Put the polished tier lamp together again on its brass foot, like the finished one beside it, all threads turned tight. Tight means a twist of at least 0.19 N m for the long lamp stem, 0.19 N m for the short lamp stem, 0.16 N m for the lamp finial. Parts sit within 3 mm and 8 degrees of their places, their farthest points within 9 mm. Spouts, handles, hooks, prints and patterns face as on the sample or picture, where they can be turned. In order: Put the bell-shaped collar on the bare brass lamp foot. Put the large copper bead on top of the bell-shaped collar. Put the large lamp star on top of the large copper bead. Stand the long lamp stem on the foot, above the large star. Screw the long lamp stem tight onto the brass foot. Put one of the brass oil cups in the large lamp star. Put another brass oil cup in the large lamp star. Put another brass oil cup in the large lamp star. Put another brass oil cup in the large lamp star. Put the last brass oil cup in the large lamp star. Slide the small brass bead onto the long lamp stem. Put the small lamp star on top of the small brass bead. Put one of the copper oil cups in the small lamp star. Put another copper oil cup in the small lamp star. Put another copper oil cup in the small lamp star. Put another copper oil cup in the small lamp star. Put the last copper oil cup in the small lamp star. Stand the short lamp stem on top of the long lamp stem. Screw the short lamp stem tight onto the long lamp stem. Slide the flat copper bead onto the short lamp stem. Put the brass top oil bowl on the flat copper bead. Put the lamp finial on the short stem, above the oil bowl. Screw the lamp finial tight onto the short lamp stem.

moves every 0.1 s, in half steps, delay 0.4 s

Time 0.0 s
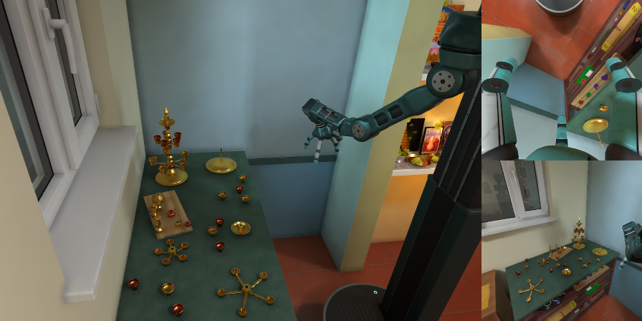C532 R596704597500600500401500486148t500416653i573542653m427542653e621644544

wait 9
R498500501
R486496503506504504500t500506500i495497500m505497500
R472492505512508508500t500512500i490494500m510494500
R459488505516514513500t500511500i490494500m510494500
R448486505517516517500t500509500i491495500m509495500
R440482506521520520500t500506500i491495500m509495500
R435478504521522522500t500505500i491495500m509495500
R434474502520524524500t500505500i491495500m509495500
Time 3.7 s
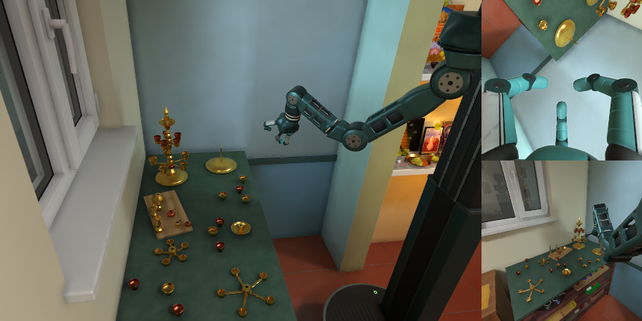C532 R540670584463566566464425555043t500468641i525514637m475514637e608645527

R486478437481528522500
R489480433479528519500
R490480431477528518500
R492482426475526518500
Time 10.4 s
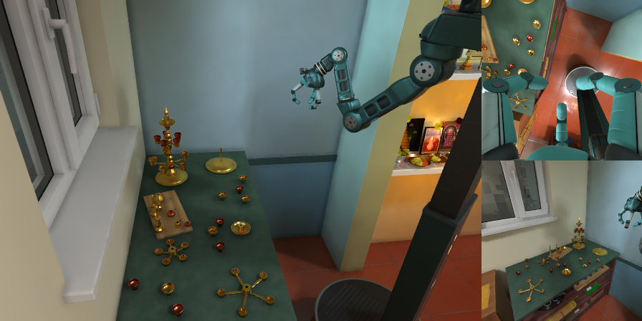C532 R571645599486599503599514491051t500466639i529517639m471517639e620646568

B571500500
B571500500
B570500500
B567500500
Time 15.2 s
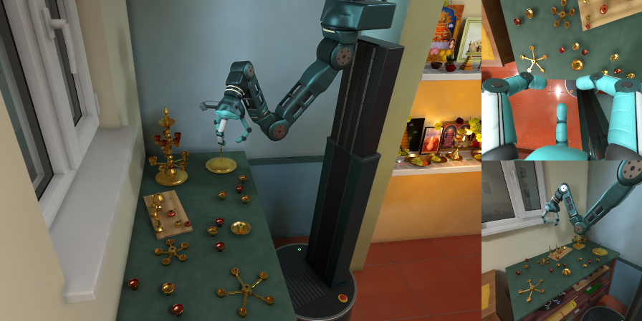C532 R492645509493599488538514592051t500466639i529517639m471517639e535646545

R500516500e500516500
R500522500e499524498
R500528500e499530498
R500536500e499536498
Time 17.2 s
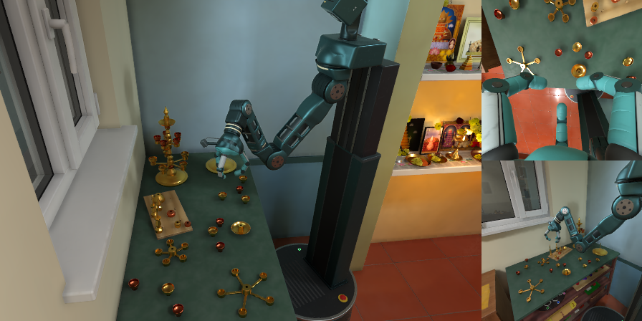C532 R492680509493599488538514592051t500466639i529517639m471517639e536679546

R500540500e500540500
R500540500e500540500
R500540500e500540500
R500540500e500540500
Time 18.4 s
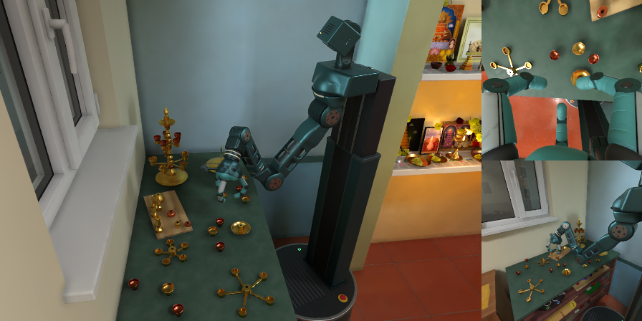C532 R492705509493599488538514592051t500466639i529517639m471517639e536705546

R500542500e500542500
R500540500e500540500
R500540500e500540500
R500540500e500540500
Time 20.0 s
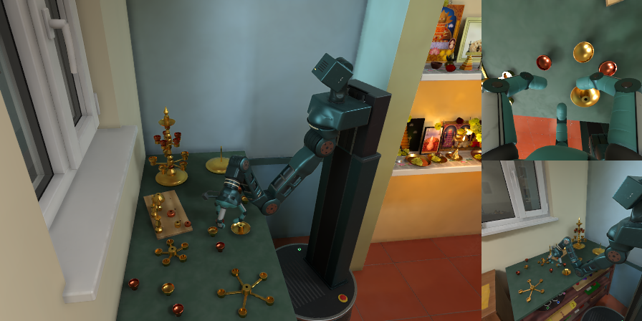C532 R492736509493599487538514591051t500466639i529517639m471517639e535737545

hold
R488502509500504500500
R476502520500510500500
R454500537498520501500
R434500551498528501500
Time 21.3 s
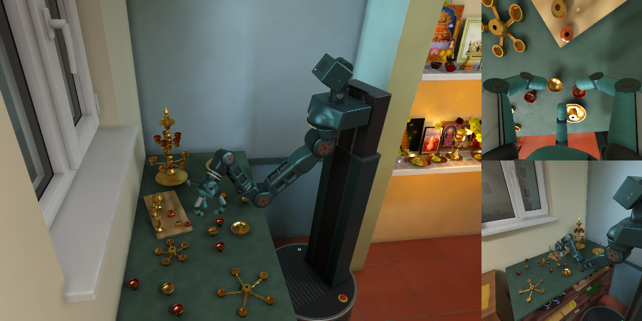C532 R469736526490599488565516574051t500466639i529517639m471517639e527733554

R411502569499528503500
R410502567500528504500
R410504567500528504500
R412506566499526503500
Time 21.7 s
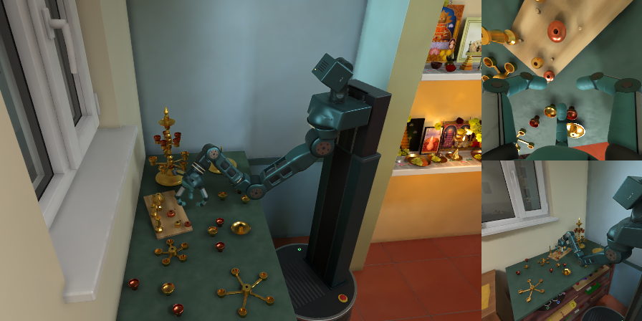C532 R450737541487599490580517558051t500466639i529517639m471517639e521727561

R414506566499524503500
R419508562500522504500
R433514550500518504500
R451520534500512504500
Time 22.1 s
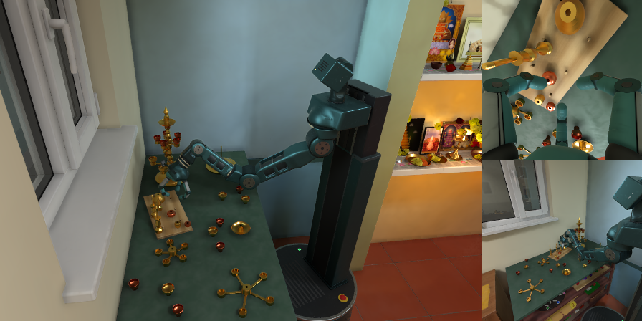C532 R431737555484598492590518540051t500466639i529517639m471517639e513717567

R473524519499506503500
R490526506
R497520499501502502500
hold
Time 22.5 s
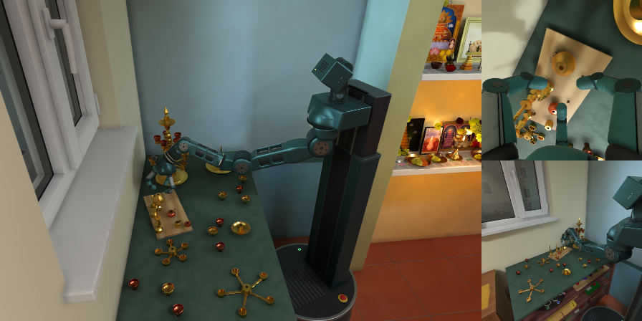C532 R415739568482598493595519525051t500466639i529517639m471517639e506702572

hold
hold
hold
R499490496499498503500
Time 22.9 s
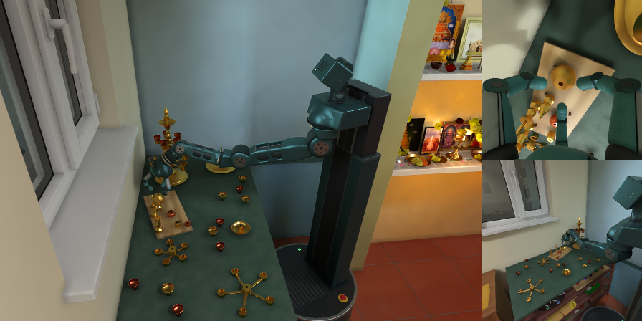C532 R411744571481598494595520522051t500466639i529517639m471517639e505697573

R496482495498498507500
R494486496497500508500
R495500498498500505500
R496510500499500503500
R498516501
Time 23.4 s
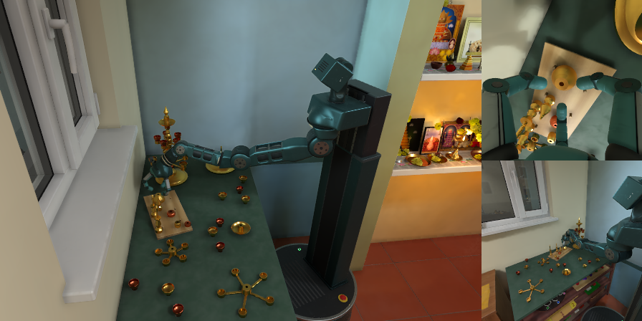C532 R411744570480598494595521522051t500466639i529517639m471517639e505698573

R500510500
hold
hold
hold
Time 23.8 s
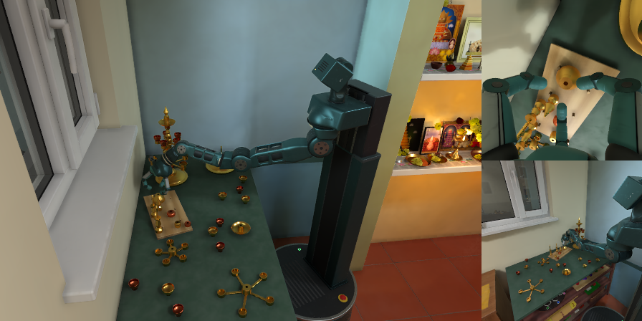C532 R410743570476597492594526522051t500466639i529517639m471517639e506700573

hold
R500516500
R502534499
R502546499
R500548500
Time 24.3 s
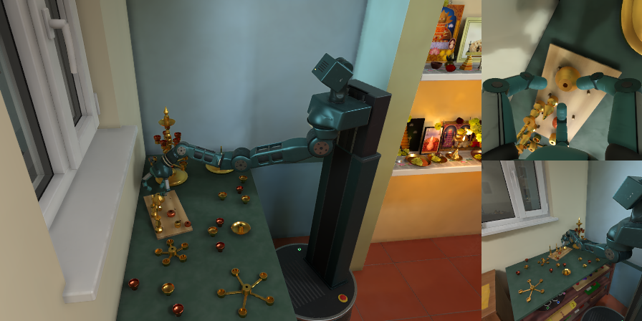C532 R410744570476597492594526522051t500466639i529517639m471517639e506701573

R500540500
R501530502t500503498i498499498m502499498
R500518500t500509498i493496498m507496498
R500508500t500502498i497498499m503498499
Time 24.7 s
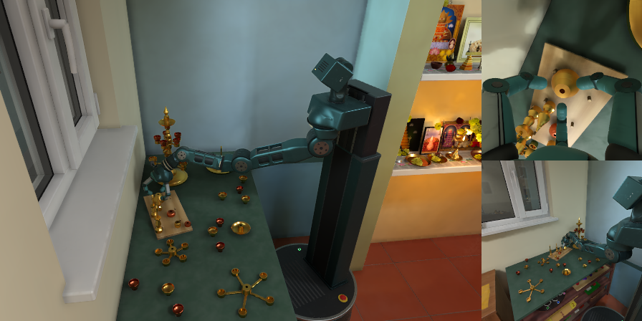C532 R410751570476597492594526522051t500466639i529517639m471517639e506702573

Rt500503499i495497499m505497499
R500506500t500503498i494496498m506497498
Ri493496497
Rt500505498i493496497m507496497
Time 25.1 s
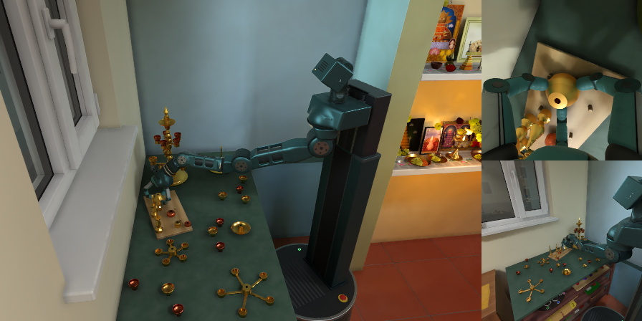C532 R410756570475597492594526522047t500469638i528516638m472516638e506702573

Ri492495497m508495497
Rt500506498i491495497m509495497
Rt500506497i490495496m510495496
Rt500507497i490494496m510494496
R500502500t500508496i489494495m511494495
R500490500
R502474499t500509496i487493494m513493494
R515464501
R535462501t500509495i486492493m514492493
R562466506500498500500t500510495i485491493m515492493
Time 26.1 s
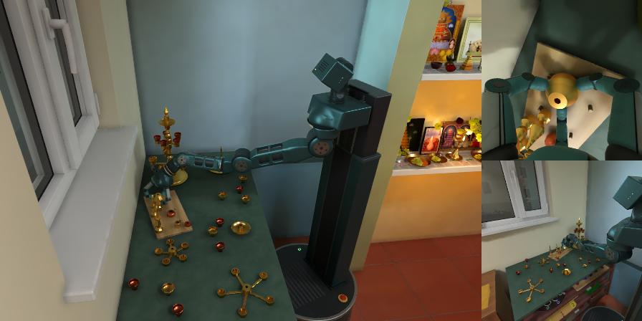C532 R410756570475597492594526522047t500469638i528516638m472516637e506702573

R578464508i484491492m516491492
R591468514500498500500t500511494i484491491m516491491
R597466518t500512494i483490490m517490490
R602466525
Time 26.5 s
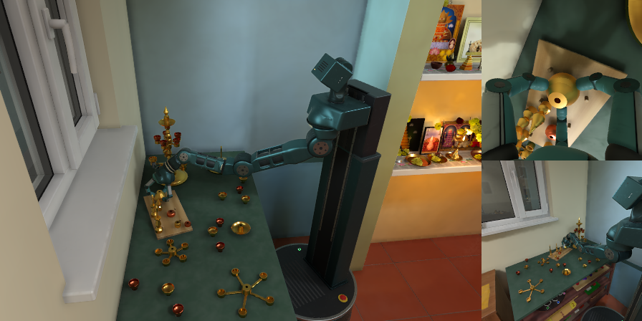C532 R413751570476597492594526522047t500469638i528516638m472516638e509709573

R602466529t500513493i481489489m518490489
R600466536499504498500m519489489
R597466544499506498500t500514492i480489488m520489488
R591466552499508498500
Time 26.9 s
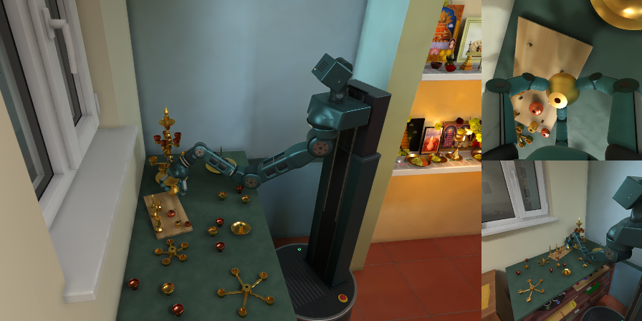C532 R431745572475596492594526523047t500469638i528516638m472516638e520725574

R586466561499510498500t500515492i479488487m521488487
R578466568499512498500
R571466577501514497500t500516491i477487486m522488486
R563466585501518497500i477487485m523487485
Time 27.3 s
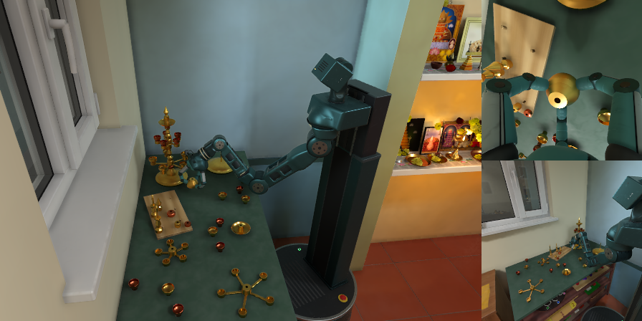C532 R452738580474596492594527521047t500469638i528516638m472516638e528734578

R553468591499520498500
R544470597500520500500t500517490i476486484m524487484
R535470600500520500500t500518489i475486483m525486483
R525470604500520500500
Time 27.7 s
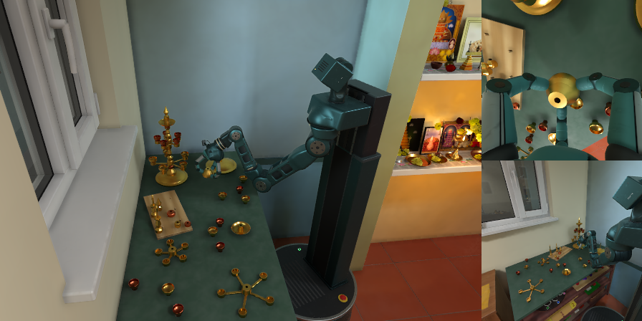C532 R468732594474596494596526513047t500469638i528516638m472516638e533736586

R517474605500518500500t500519489i474485482m526486482
R511476605502518499500t500519488i473485481m527485481
R505478606502516499500
R501482601502514499500
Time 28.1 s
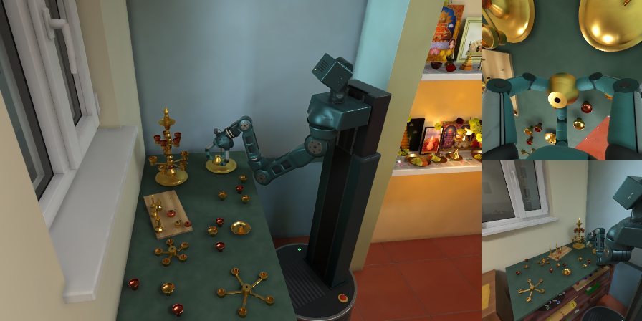C532 R477726614474596498596526499047t500469638i528516638m472516638e536733598

R497486591500512500500
R496496572501508502500
R494506552503506501500
R496514527
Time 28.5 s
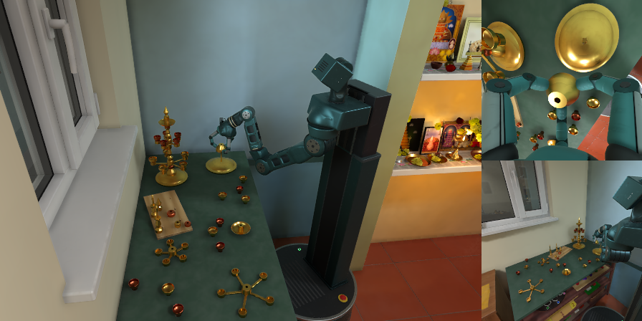C532 R480721636474597501596526487047t500469638i528516638m472516638e537726610

R499518509
R502514499
R501504497
hold
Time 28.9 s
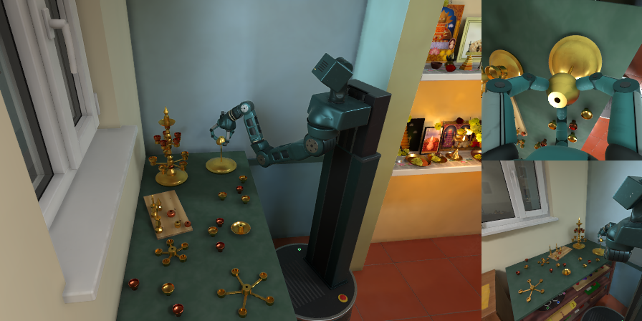C532 R479721652474597502595526480047t500469638i528516638m472516638e538721617

hold
hold
hold
R500506500498500501500
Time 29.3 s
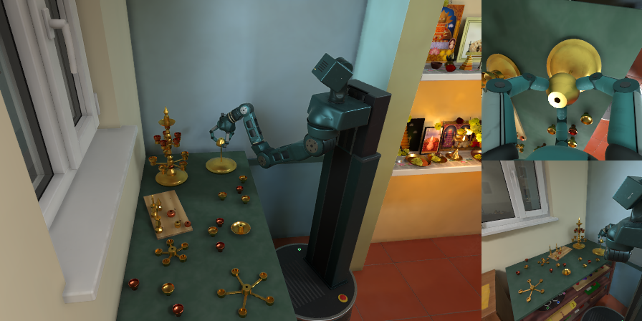C532 R479724653474597503595526480047t500469638i528516638m472516638e539723616

R502512499497500503500
R502512499
R502508499
R499508498
R499508498i473485481m527486480
R501504497i473485481m527486480
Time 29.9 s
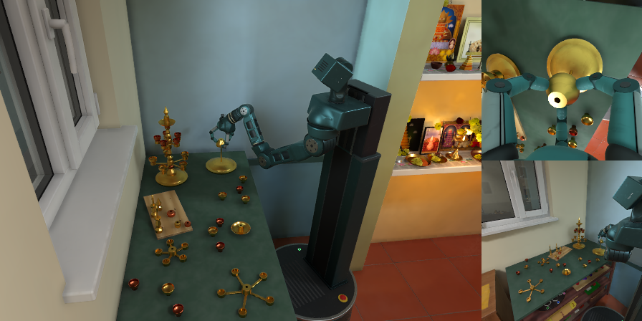C532 R478726653474596502594526480047t500469638i528516638m472516638e540724616

R502500499i473485481m527486480
Ri473485481m527486480
Ri473485481m527486480
Ri473485481m527486480
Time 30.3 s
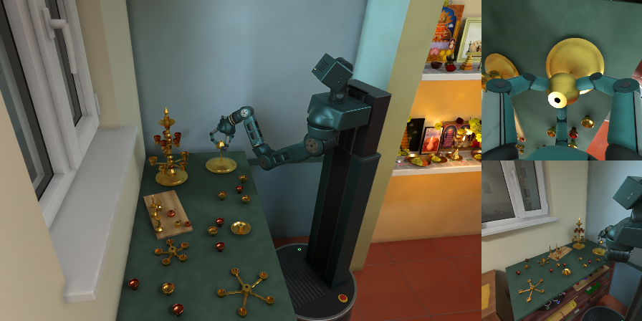C532 R478728653473596502594527480047t500469638i528516638m472516638e541725615

Ri473485481m527486480
Ri473485481m527486480
Ri473485481m527486480
R502500499i473485481m527486480
R502510499i473485481m527486480
R500526500i473485481m527486480
R500540500i473485481m527486480
R501550497i473485481m527486480
R502556499i473485481m527486480
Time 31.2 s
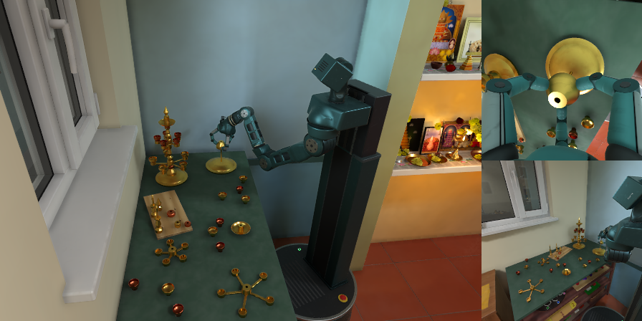C532 R478728653473596502594527480047t500469638i528516638m472516638e541726615

R502556499i473485481m527486480
R500550500i473485481m527486480
R502546499i473486481m527486480
R502534499i473486481m527486480
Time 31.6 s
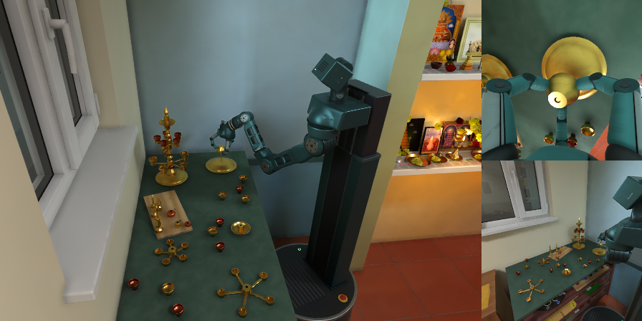C532 R478736653473596502594527480047t500469638i528516638m472516638e544730612

R500524500t500515492i478489487m522489487
Rt500505498i492496497m508496497
Rt500499501i500500501m500500501
Rt500498502i501501502m499501502
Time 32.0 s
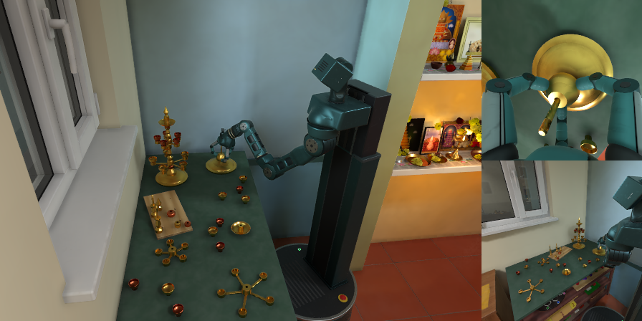C532 R479748653473596502594527480047t500469638i528516638m472516638e547735609

Rt500498502i502501503m498501503
Ri501501503m499501503
hold
hold
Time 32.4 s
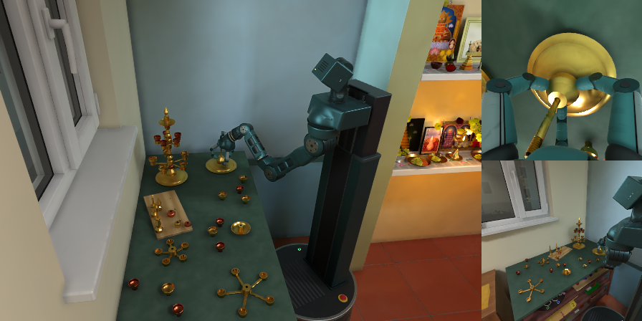C532 R479751653473596502594527480047t500469638i528516638m472516638e548736608

Ri502501502m500500501
Ri502501502
R500500500i502501503
R500488500t500499501
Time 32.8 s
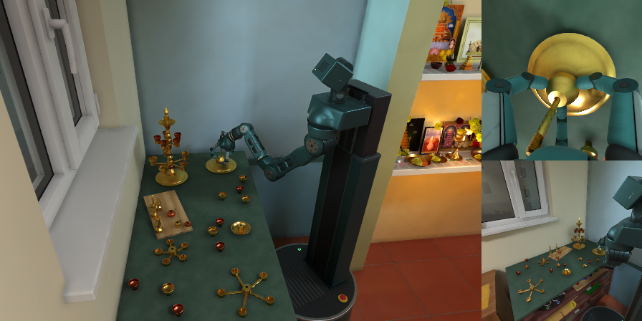C532 R479750653473596502594527480050t500467640i529517641m470517642e548736608

R500476500i503501502
R500470500i501501499m500500499
R502474499t500498501m499500499
R502484499
Rt500498500m499501500
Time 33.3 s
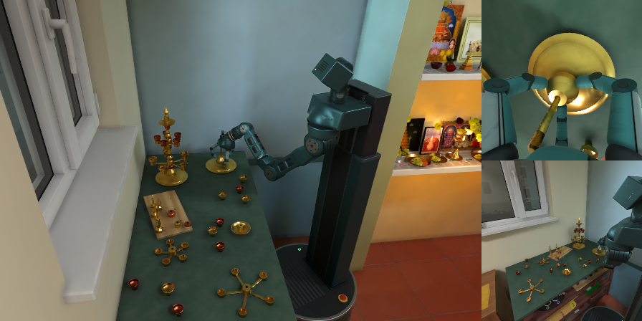C532 R478749653473596502594527480052t500467641i530517643m470517643e547736608

hold
hold
hold
R499490498
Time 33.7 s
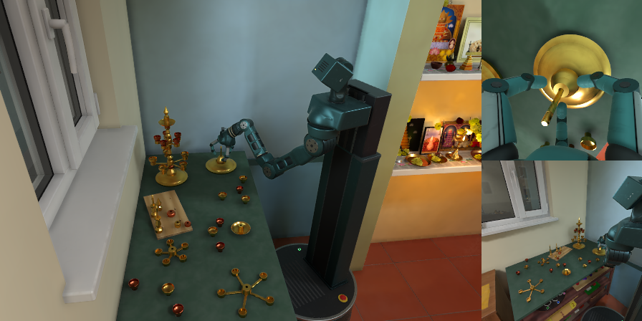C532 R479744653473596502594527480054t500465642i531518642m470517642e546734610

R499482498
R500484500
hold
hold
hold
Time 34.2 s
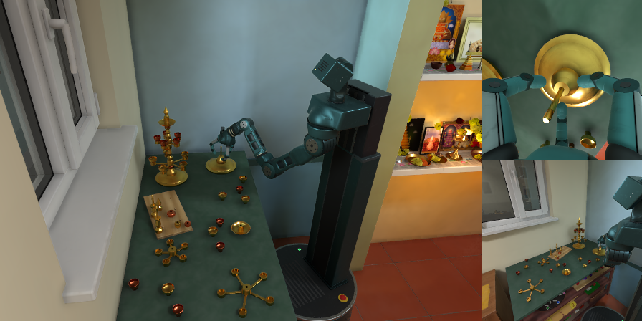C532 R479743653473596502594527480055t500464642i531518642m469518642e546734610

Rt500498502i502501502m497501502
Rt500487508i511507508m488507508
Rt500469512i526515512m474515512
Rt500459509i534520509m466520509
Ri530517503m470517503
Ri519511498m481511498
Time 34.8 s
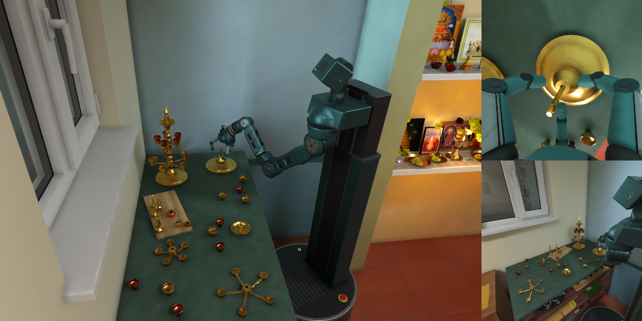C532 R479742653473596502594527480058t500463643i532519643m468519643e545733611

Rt500492498m492505498
Rt500494499i503502499
Rt500496499
R500492500t500510500i496498500m504498500
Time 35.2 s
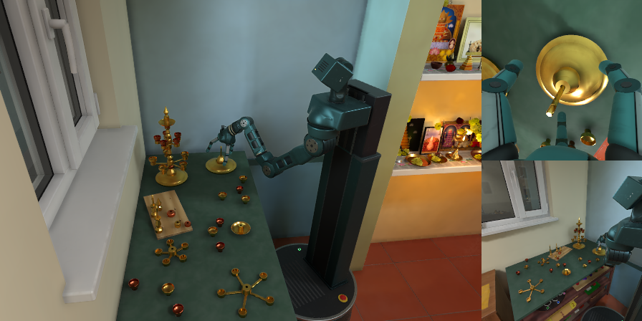C532 R479742653473596502594527480140t500421654i568539654m432539654e545733611

R500476500t500514500i491495500m509495500
R500454500i490494500m510494500
R500430500t500507500i490494500m510494500
R500414500t500505500i490494500m510494500
